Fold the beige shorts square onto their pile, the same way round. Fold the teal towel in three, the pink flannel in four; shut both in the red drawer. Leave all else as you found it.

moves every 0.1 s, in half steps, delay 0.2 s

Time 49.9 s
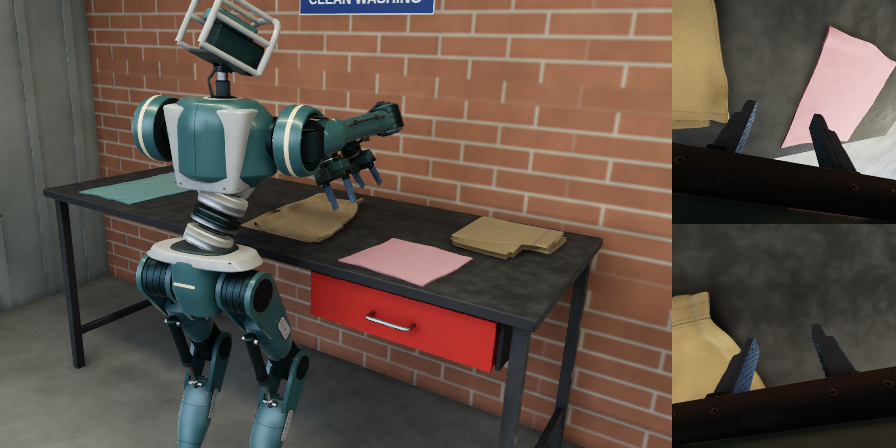C516 R534606758551582527579468447059e537541678 L510607685537589475574455450060e421553731

R500496500 L500496500e502490498
hold
hold
hold
hold
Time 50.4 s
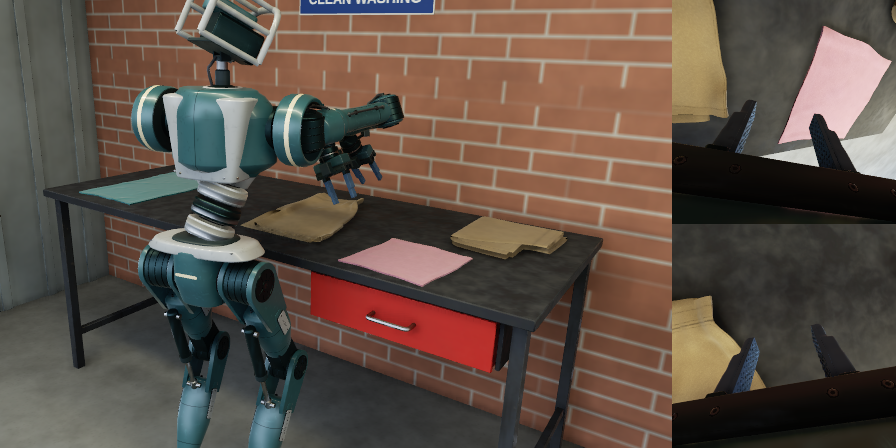C516 R534603758551582527579468447059e536536679 L510604685537589475574455450060e421548730

hold
R500500500 L500500500
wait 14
R501500494500492502503 L483500512502492504500
R499500488500484502505 L465500526505484507504
R498500486502480504500 L456500533507480509500
R498500486502478504500 L454500535507478509500
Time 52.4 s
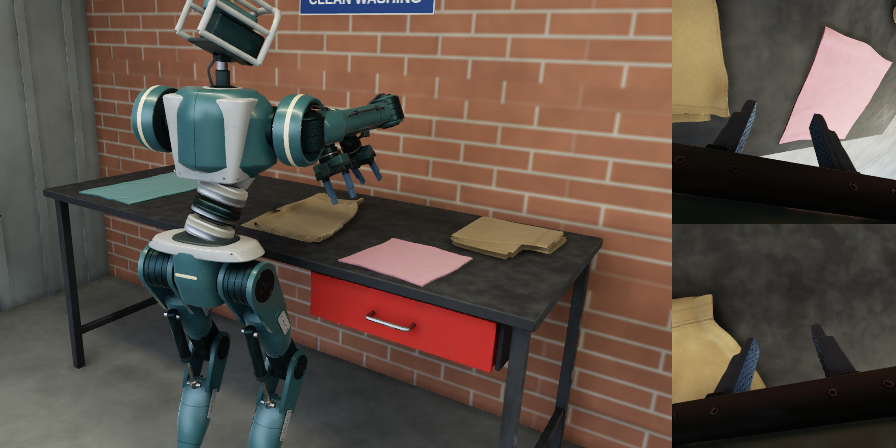C516 R534603758550582528580469449060e537536678 L509604686537590476576456451060e420547731

R498500484500476504500 L452500537509476511500
R494502481500476504505 L449500539509474511505
R492502481499474506500 L449500541509474511500
R490502479499472506503 L449500543509472513503
R490502479501472506500 L449502543510472515500
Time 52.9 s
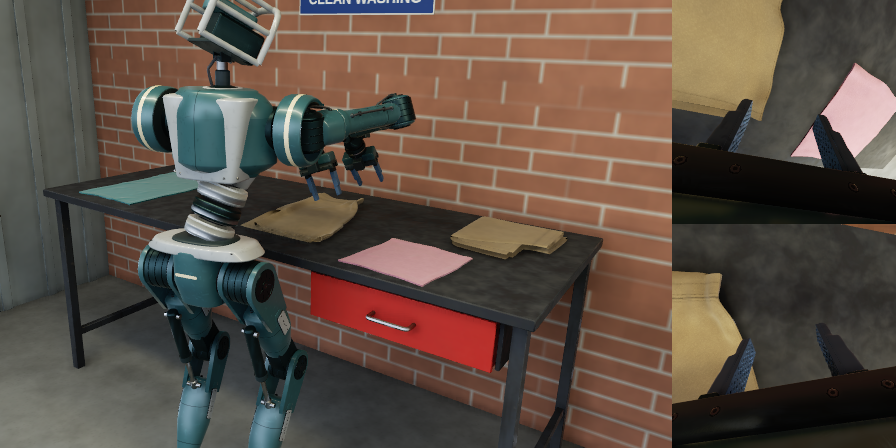C516 R533603754540584538590472467069e545535669 L496604696532594491588467467069e411541736

R488502479501470506503e522498462 L449502543511472513503
R484502478501468506500e520496462 L451500543511470513500
R482504478499468506503e518498464 L451500543510468515503
R480504478499470506500 L455500541510466515500
R478504477499470506503 L459502542511466513503
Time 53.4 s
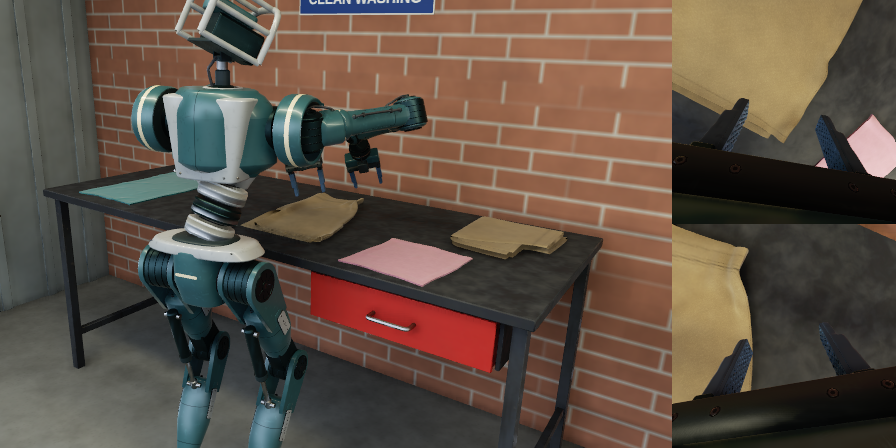C516 R530604748523585547597477494075e551535659 L482604708521597507597480490075e404535739

R475504475499468508500 L461504546511466511500
R473506473497468508503 L464504548511468511503
R471508475497468508500 L468506553511466513500
R467510474497468510503 L470508555511466513503
R467510474497468510500 L476510554511466511500
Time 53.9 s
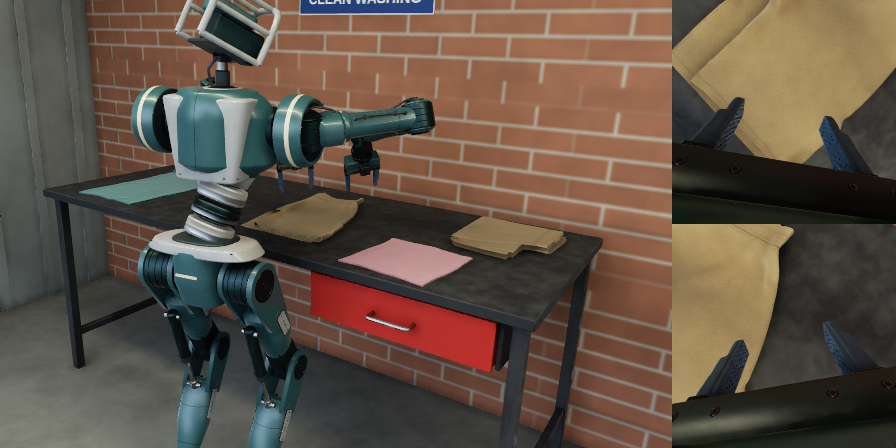C516 R524605741503586550596483523084e555536650 L471605721505598521598491520084e401531739

R467510474499468508503 L480512552509468511503
R466512476499470508500e503502490 L485514549509468511500
R466514476497470508500 L489514547511468511500
R470514479497472506500 L493514542511470509500
R472516481497472506500 L498516536509472509500
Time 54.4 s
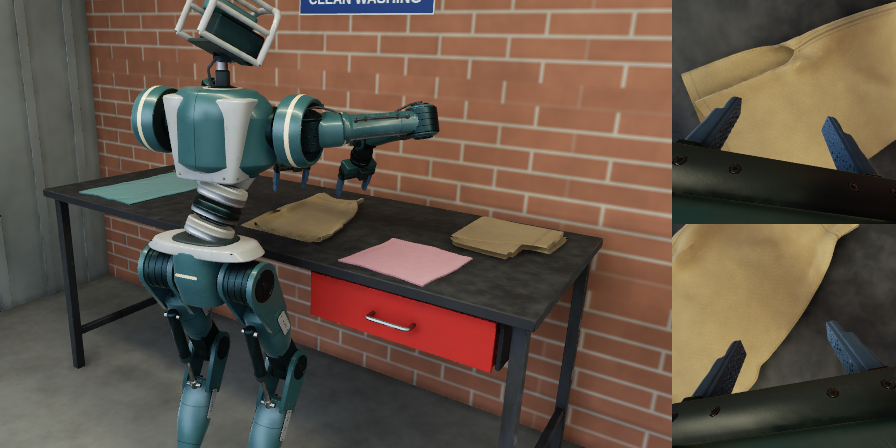C516 R514608734482587546585491551090e557538645 L464608736485595529587498550090e403532739

R472518483497472506500 L501518530507472509500
R473522485498474504500 L503522528507472509500
R475526487496476504500 L505526527507474509500
R477528489496478504500 L507528525507478507500
R479526492498480504500 L508530523507480507500
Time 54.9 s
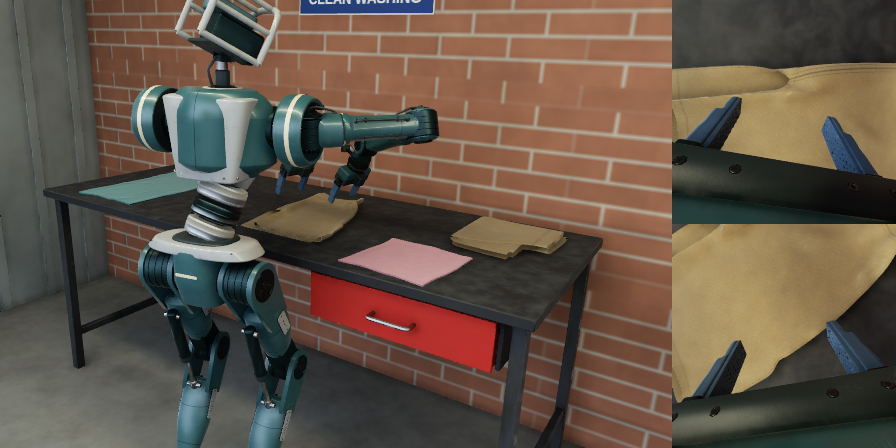C516 R506613729466587537569496572090e557541645 L464613745469590530570500572090e410536736

R479524492498482502500 L508526519505482507500
R489516495498490502500 L505516511504490502500
hold
L500500500500500500500
hold
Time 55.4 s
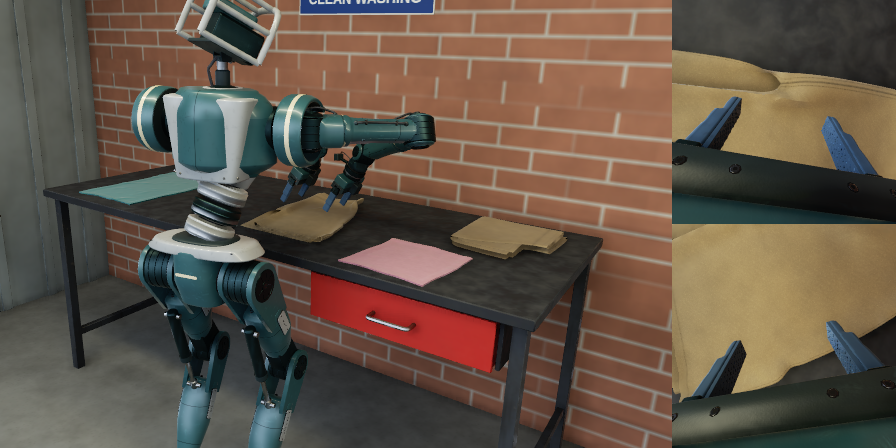C516 R501619727459587528556500583090e556545649 L466619751458587528556500583090e418543732

hold
R500506500 L500506500
R498512502 L498514502
R496522504 L496524504
R495530506 L494530503
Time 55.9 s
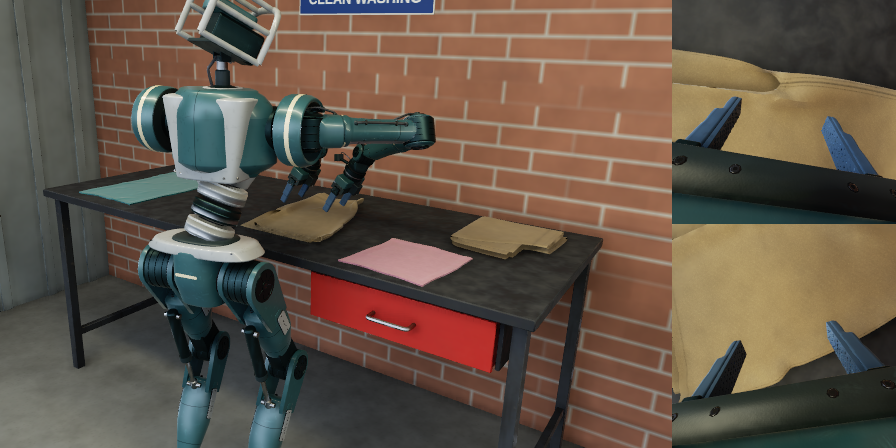C516 R501620727458586528556500583090e556546649 L466620751458587528556500583090e418544732

R495534506e492508519 L494536503
R495536506 L494538503
R495534506 L496536504
R496532504 L495532506
R498524504 L496526504
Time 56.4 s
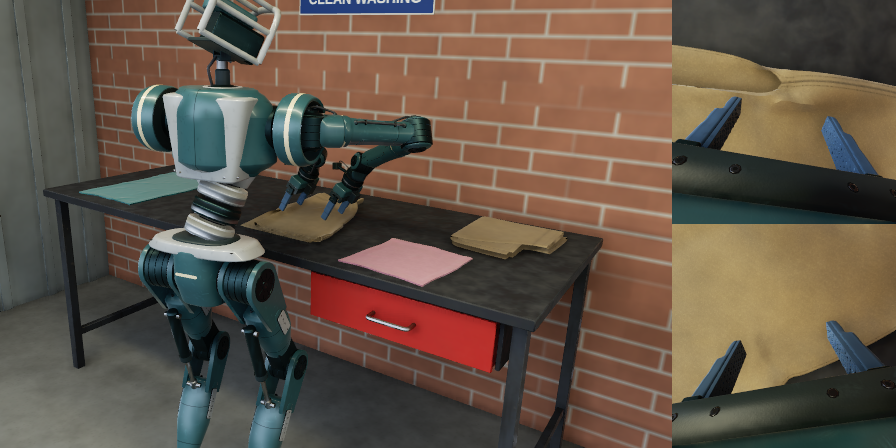C516 R500628728458586528556500583090e554548653 L464628752458587528556500583090e418549732

R498516502 L496518502
R500508502
L498508500
hold
hold
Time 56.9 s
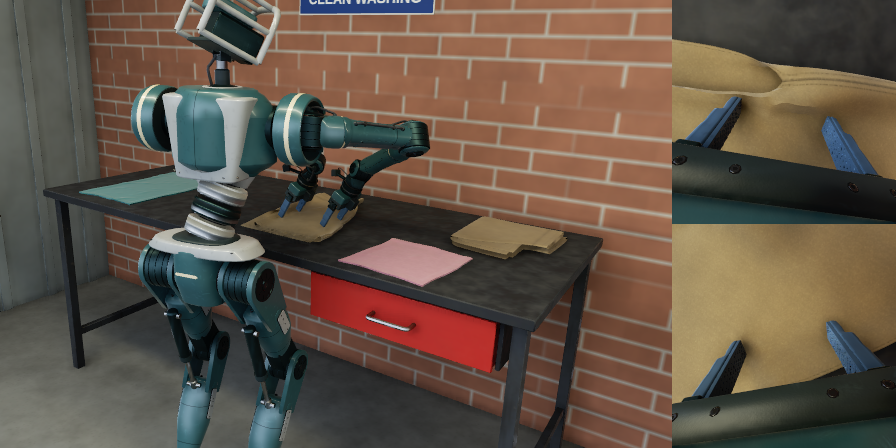C516 R499633729458586528556500583090e553551655 L463633752459587528556500583090e419552731

R500508500498500500490 L498508502498500500490
R500506500498500500490 L498508502498500500490
hold
R500506498500500500503 L498508498500500500503
R500506498500500500496 L498508498500500500495
L498508500498500500490
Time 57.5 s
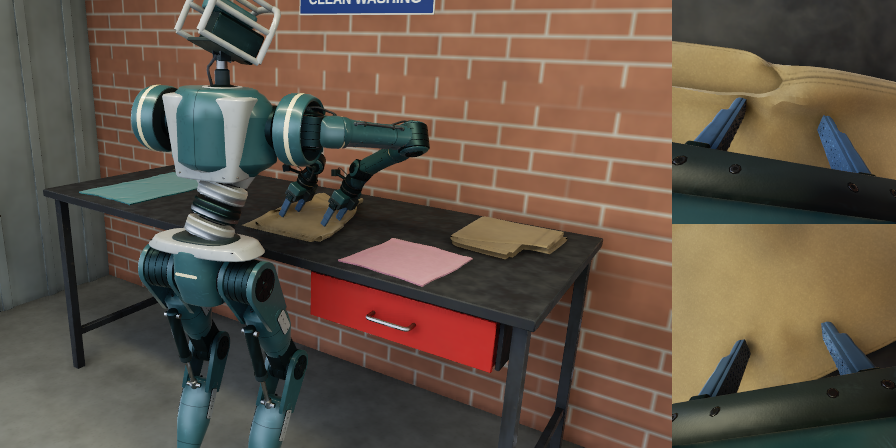C516 R499633729458586528556500583083e553551655 L463633752459587528556500583081e419552731

hold
L498508500500500500503
R500506500498500498492 L498508500500500500495
hold
hold
